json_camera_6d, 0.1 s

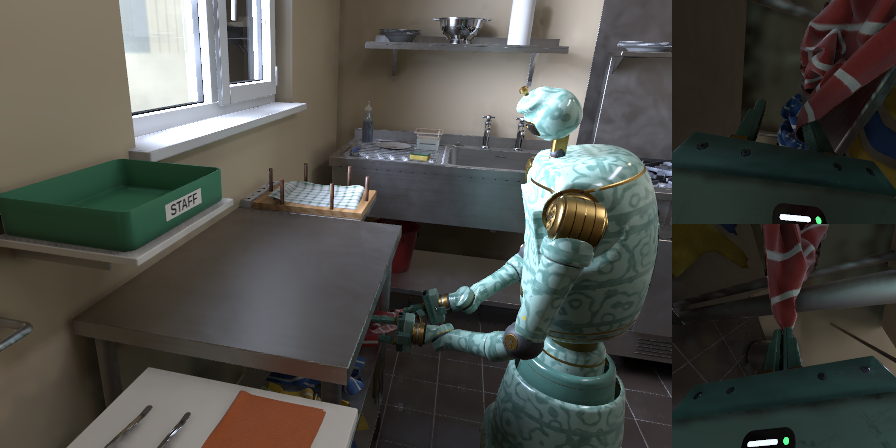R 249 307 1689, -91 25 33, -33 -92 -23, 2. L 113 315 1462, -97 -9 23, -1 94 34, 50. Base. Camera 1413, 3 -94 -34
{"right": {"position": [0.249, 0.307, 1.689], "rotation": [-0.246, 0.316, -0.916, -0.332, -0.916, -0.226], "gripper": 0.002}, "left": {"position": [0.113, 0.315, 1.462], "rotation": [0.245, -0.328, 0.913, -0.007, 0.941, 0.339], "gripper": 0.050}, "base": [0.000, 0.000, 0.000]}

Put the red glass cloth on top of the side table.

{"right": {"position": [0.249, 0.307, 1.689], "rotation": [-0.247, 0.316, -0.916, -0.332, -0.916, -0.226], "gripper": 0.000}, "left": {"position": [0.110, 0.317, 1.451], "rotation": [0.244, -0.327, 0.913, -0.007, 0.941, 0.339], "gripper": 0.050}, "base": [0.000, 0.000, 0.000]}
